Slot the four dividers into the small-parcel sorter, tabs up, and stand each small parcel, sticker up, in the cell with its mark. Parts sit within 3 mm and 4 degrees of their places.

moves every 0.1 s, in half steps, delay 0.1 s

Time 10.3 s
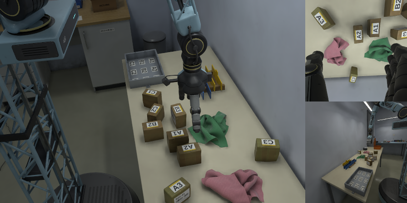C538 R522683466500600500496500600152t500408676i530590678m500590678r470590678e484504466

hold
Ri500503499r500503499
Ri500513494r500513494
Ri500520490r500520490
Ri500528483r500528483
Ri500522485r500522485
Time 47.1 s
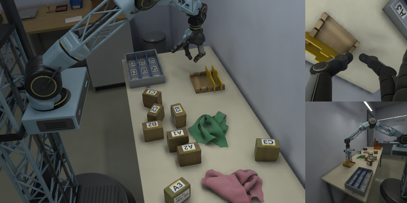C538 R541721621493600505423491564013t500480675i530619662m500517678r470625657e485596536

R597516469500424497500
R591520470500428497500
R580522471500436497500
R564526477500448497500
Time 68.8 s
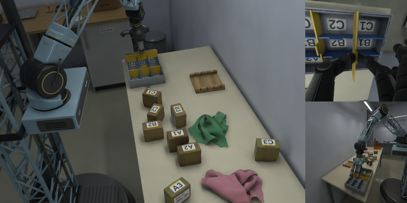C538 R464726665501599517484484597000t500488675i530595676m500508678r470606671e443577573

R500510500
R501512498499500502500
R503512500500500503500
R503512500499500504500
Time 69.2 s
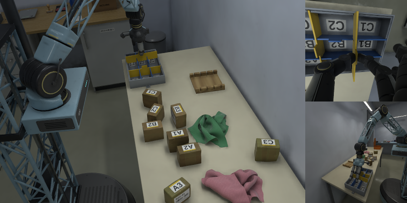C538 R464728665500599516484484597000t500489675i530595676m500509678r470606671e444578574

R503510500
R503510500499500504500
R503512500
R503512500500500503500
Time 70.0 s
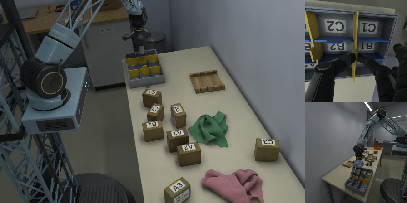C538 R465734665497599516485484597000t500488675i530595676m500508678r470606671e448583575

R500512497
R500512500
R498512499
R500512500
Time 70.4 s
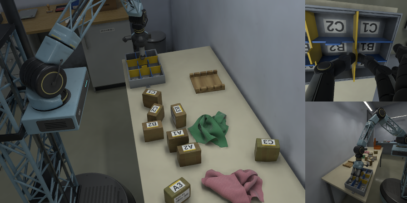C538 R465736665497599516485484597000t500489675i530595676m500509678r470606671e449585576

R500510500
R500510500
R498508499
hold
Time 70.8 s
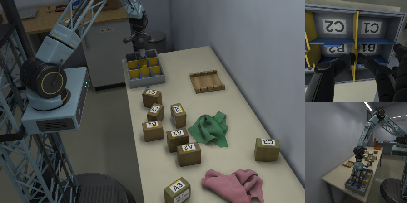C538 R465738665497599516485484597000t500489675i530595676m500509678r470606671e449586576

hold
R500500500t500518491m500468481
R500498500t500506497m500488495r500501500
Rt500499500m500500501
Rm500501500
Rr500500501
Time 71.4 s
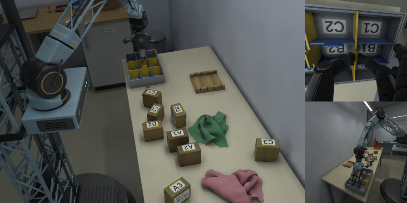C538 R465738665497599516485484597000t500487675i530595676m500510679r470606671e449586576

R501496498t500500499m500500499r500498502
R501482498t500497499m500502499r500499501
R500466500t500493500i500510495m500507499r500507495
R500444500t500492500i500519490m500507499r500512491
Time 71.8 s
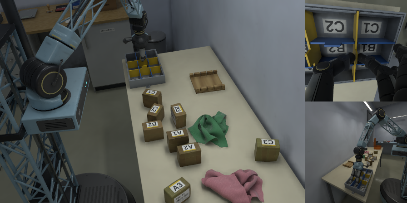C538 R465736665497599516485484597004t500485675i530595676m500512678r470605672e449584575

R498434499t500495501i500523486m500505500r500510493
R501440498t500499501m500501501r500515488
R500458497t500501501
R500480500i500505496m500499500
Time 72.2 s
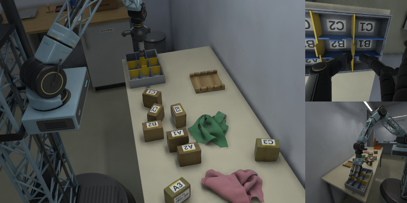C538 R465724665497599516485483597015t500479676i530616664m500518678r470616664e446578570

Rr500508493
R500500500i500505496r500505496
Ri500505496r500505496
Ri500504496r500503497
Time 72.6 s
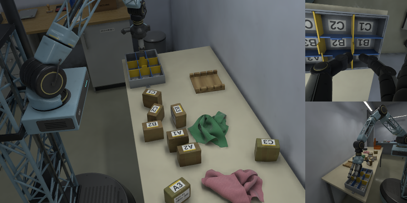C538 R465723665497599516485484597013t500480676i530621661m500517678r470622659e446577570

Rt500497501i500502498m500504501r500500499
Rt500480506i500494504m500521505r500493505
Rt500457507i500487509m500539506r500486510
Rt500438501i500477514m500561501r500477513
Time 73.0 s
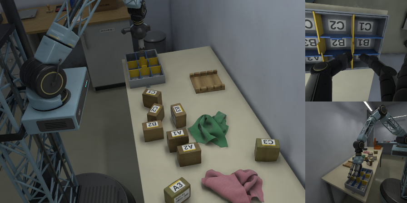C538 R465723665497599516485484597033t500471679i530616664m500528681r470615665e446577570

Rt500444495m500555495r500483509
hold
Rt500481494i500492502m500516495r500493502
Rt500491497r500495502
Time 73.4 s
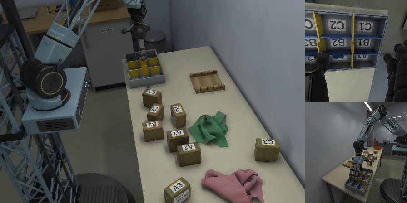C538 R465723665497599516485484597151t500413678i530596676m500587679r470595676e446577570

hold
R502492494500502500500t500501499i500496501m500497500r500495501
R505478484500504500500t500507499i500493500m500493500r500492500
R511466461498508499500t500510499i500490500m500490500r500490500
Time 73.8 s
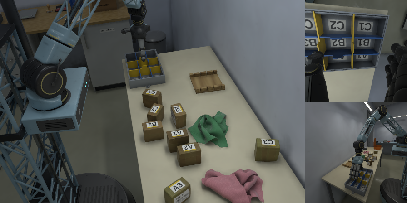C538 R465722664497599516486484598152t500409677i530589678m500588678r470588679e446576569

R519462432498514499500t500510500i500490500m500489500r500490500
R526466403497522500500t500509500i500490500m500489500r500490500
R533472383497526500500t500508500i500490500m500490500r500490500
R536478373497530500500t500507500i500489500m500490500r500489500
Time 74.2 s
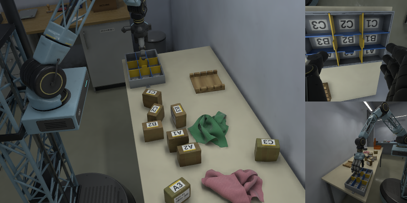C538 R468716653499599515494485599132t500420676i530577678m500576679r470577679e444568561

R536484368497530500500t500506500i500489500m500490500r500489500
R537488367496530502500t500506500i500495500m500496500r500496500
R536492368494530501500t500507499i500495500m500496500r500496500
R538494369494530501500t500504500i500499500m500501500r500501500
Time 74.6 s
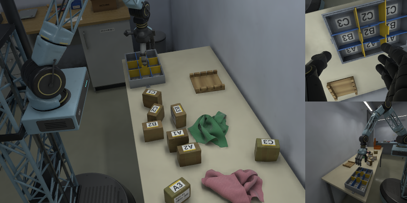C538 R476712623502599514517486597113t500429677i530565678m500565678r470565679e440556544

R536496368494530501500t500503500i500495500m500495500r500495500
R537496367496530502500t500499500i500499500m500499500r500500499
R537498367496530502500t500502500m500498500r500498500
R538500369496530502500t500504500i500499500m500499500r500499500
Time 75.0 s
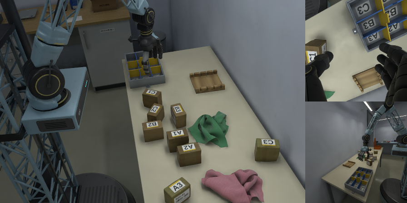C538 R483711597504599511538488592108t500431677i530562678m500562678r470563678e438550531

R538500369494530501500t500514500i500493500m500493500r500493500
R536502368496530502500t500503500i500501500m500500499r500500499
R536502368497530500500t500500499i500502500m500502500r500502500
R537504367497530500500
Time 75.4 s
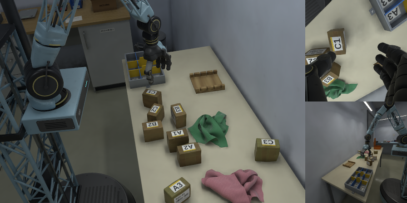C538 R489712574505600508554490584096t500439677i530559678m500559678r470559678e437547523

R536506368496530502500m500502500
R538506369496530502500t500499500
R536508368496530502500
R538508369496530502500
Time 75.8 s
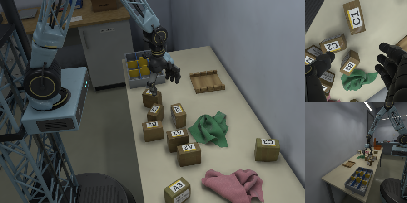C538 R498713544505600506572492569104t500436676i530562678m500563678r470563678e439546511

R538508369496530502500
R539510368496530502500
R537512367496530502500
R536512368498530503500
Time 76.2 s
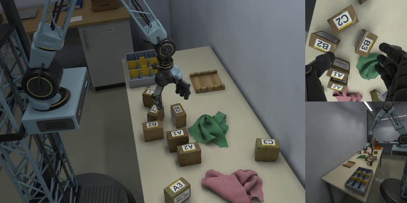C538 R505715517504600503585495552104t500435676i530562678m500563678r470563678e443548501

R538514369499530502500
R538516369497530500500
R535520370496530502500
R534522379498526503500
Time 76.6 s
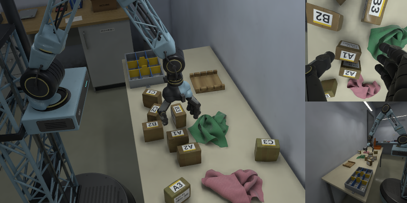C538 R512718491503600502594496533104t500435676i530562678m500563678r470563678e449551491

R530524393499524502500
R523526418497518500500
R513526448497512500500
R509520474498506499500
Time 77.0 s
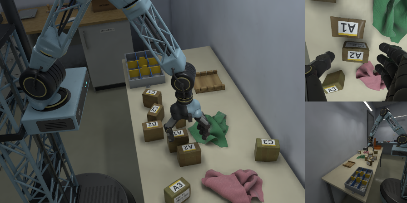C538 R517723471501600501598499518104t500435676i530562678m500563678r470563678e455557483

R503510490
hold
hold
hold
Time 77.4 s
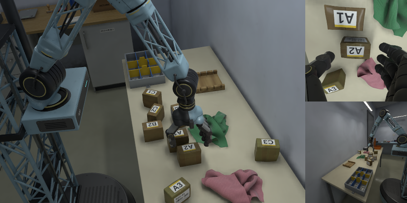C538 R518725468502600500599498517104t500435676i530562678m500563678r470563678e456558482

R500514500
R500528500
R500540500
R500542500
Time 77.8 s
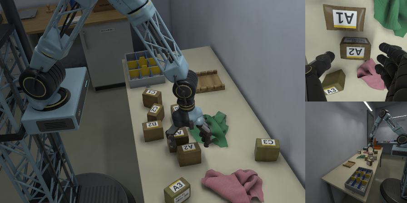C538 R518727468502600500599498517104t500435676i530562678m500563678r470563678e458559482

R500536500
R500528500
R500514500
hold
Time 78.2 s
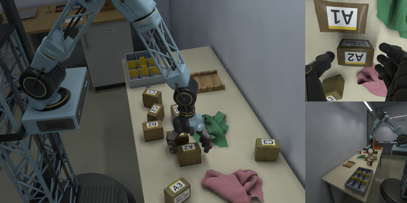C538 R518735468502600500599498517104t500435676i530562678m500563678r470563678e463564480

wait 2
Rt500502500i500498500m500498500r500499500
Rt500506500i500495500m500495500r500495500
Rt500505500m500495500
Ri500495500m500495500r500495500
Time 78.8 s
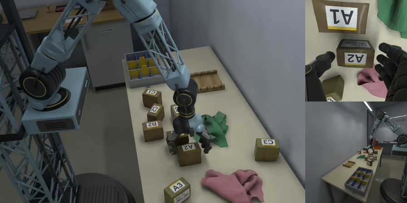C538 R518735468502600500599498517099t500438676i530559678m500560678r470560678e463564481

Rt500502500i500495500m500495500r500495500
Ri500495500m500495500r500495500
Rt500503500i500495500m500495500r500495500
Rt500504500i500495500m500495500r500495500
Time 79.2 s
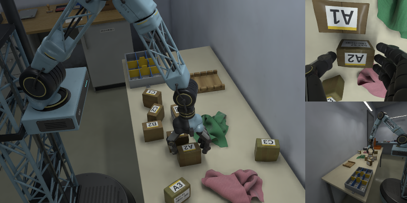C538 R518735468502600500599498517092t500440676i530554678m500555678r470555678e463564481

Rt500499500i500495500m500501500r500495500
Rt500502500i500499500m500499500r500499500
Rt500506500i500499500m500498500r500499500
Rt500511500i500497500m500495500r500497500
R500496500t500512500i500495500m500494500r500496500
R500480500i500494500m500493500r500494500
R500460500
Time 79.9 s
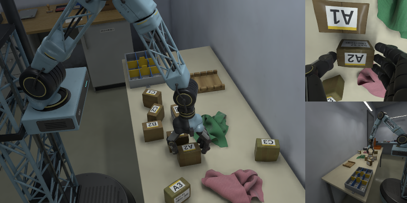C538 R518734468502600500599498517088t500442676i530552678m500553678r470553678e463563481

R500430500
R499406502
R499388512500496500500
R494386528502492501500
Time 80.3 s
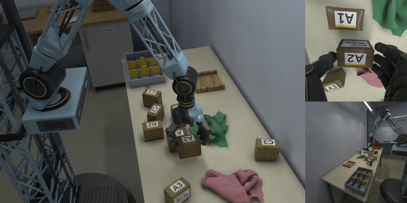C538 R518717469502600500598498517087t500442676i530552678m500553678r470552678e451553484

R487410565500484503500
R479440604500476503500
R474468627499470502500
R474478632500468500500
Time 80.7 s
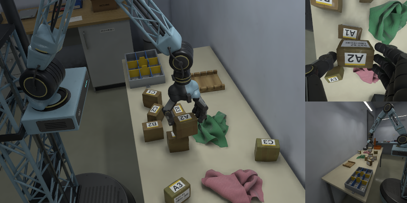C538 R515704484501600501596498529087t500442676i530552678m500553678r470552678e440547489

R471486632502468501500
R473488633502468501500
R473494633502468501500
R473494633500468500500
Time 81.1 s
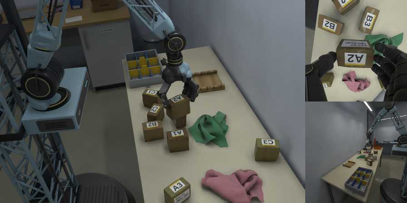C538 R509701514501600501585499552087t500442676i530552678m500553678r470552678e434543500

R474496632500470500500
R473498633503468500500
R473500633503468500500
R474500632502468501500
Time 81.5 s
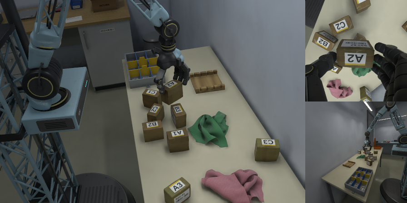C538 R504700537501600501574498568087t500442676i530552678m500553678r470552678e434543507

R473502633502468501500
R474504632502468501500
R472504630503470500500
R471504632503470500500
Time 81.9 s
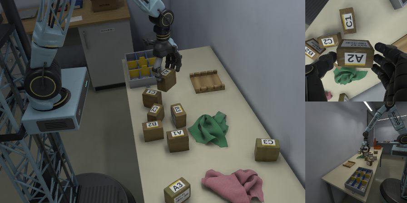C538 R499701567501600501555499584087t500442676i530552678m500553678r470552678e437546518

R473508633501468498500
R474508632500468500500
R472508630502468501500
R472508630502468501500
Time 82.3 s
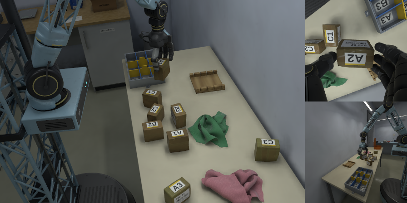C538 R493703593500600501535499594087t500442676i530552678m500553678r470552678e441551530

R472510630503468500500
R471514632503468500500
R472514630503470500500
R473516629501470498500
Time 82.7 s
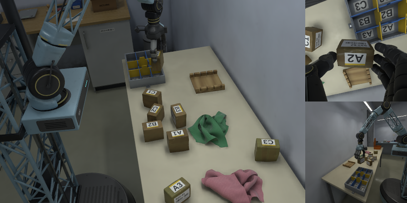C538 R488705620500600502513498599087t500442676i530552678m500553678r470552678e446559543

R472518630501468498500
R473522629501468498500
R477524614502472501500
R481526595502478501500
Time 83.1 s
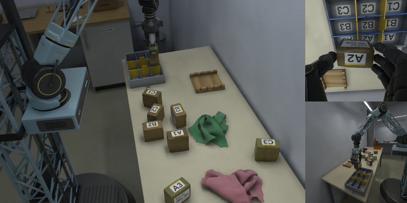C538 R483710645499600501492499600087t500442676i530552678m500553678r470552678e450571558

R486526564503486500500
R492522539501490498500
R495514516
hold
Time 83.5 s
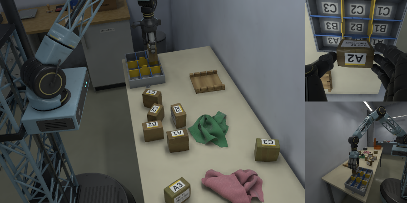C538 R481714655499600501484499599087t500442676i530552678m500553678r470552678e451577566

R501500498503500500500
hold
hold
R503506500500502500500t500509500m500495500r500495500
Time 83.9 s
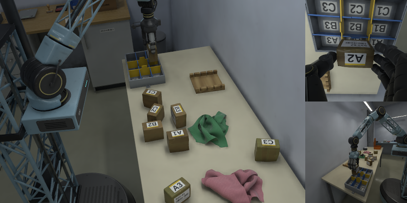C538 R481714655499600502484498599087t500442676i530552678m500553678r470552678e451577565

R504516501t500508500i500496500r500496500
R504532501t500507500m500496500
R502544501t500506500r500497500
R500554500i500497500
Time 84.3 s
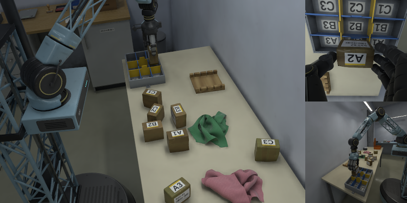C538 R482720655499600502485498599088t500442676i530552678m500553678r470552678e453580567

R500560500
R500556500t500505500m500497500
R500546500
R500528500
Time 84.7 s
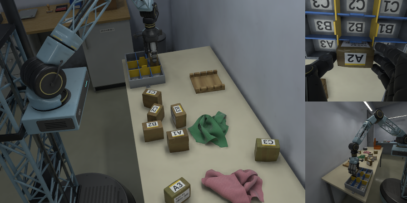C538 R482731656499600502485498599088t500441676i530552678m500553678r470552678e455586571

R501514498
R501506498
hold
R498498499r500498500
